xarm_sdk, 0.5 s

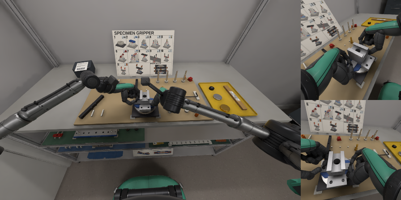R 476 -41 72, 20 41 -89, 90 -45 0, 0, tips 19 36 106, 20 59 107, 7 43 65, -10 41 59, -22 40 53. L 476 48 73, -25 -38 -89, -83 56 0, 0, tips 17 -37 105, 18 -59 107, 7 -44 70, -9 -40 62, -21 -39 56. Base. Head -3 40. Camera 147 -4 455, 67 -4 -75, -5 -100 1
right.set_servo_cartesian([475.9, -41.2, 72.3, 179.9, -27.0, 63.6])
right.set_gripper_position(0)
right.move_thumb(18.5, 36.1, 106.3)
right.move_index(19.6, 58.7, 107.3)
right.move_middle(6.5, 43.3, 65.3)
right.move_ring(-9.6, 40.7, 58.6)
right.move_little(-21.9, 40.4, 52.9)
left.set_servo_cartesian([476.4, 48.3, 72.6, -179.8, -27.0, -124.4])
left.set_gripper_position(0)
left.move_thumb(17.4, -36.8, 105.3)
left.move_index(18.5, -59.3, 107.2)
left.move_middle(6.7, -43.5, 69.7)
left.move_ring(-9.1, -40.1, 62.4)
left.move_little(-20.9, -39.4, 55.8)
base.move(0.0, 0.0, 0.0)
head.move(-3.0, 39.9)

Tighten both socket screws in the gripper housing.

right.set_servo_cartesian([475.8, -40.2, 72.8, 179.9, -26.9, 63.1])
right.set_gripper_position(32)
right.move_thumb(18.6, 33.1, 106.3)
right.move_index(18.7, 60.4, 107.3)
right.move_middle(6.5, 43.2, 70.3)
right.move_ring(-9.5, 40.7, 61.6)
right.move_little(-21.9, 40.4, 55.9)
left.set_servo_cartesian([476.3, 48.3, 72.5, -179.8, -27.0, -124.4])
left.set_gripper_position(6)
left.move_thumb(17.4, -36.1, 105.4)
left.move_index(18.5, -59.5, 106.3)
left.move_middle(6.6, -43.5, 69.3)
left.move_ring(-9.1, -40.0, 62.6)
left.move_little(-20.6, -39.4, 55.7)
base.move(-0.1, 0.0, 0.0)
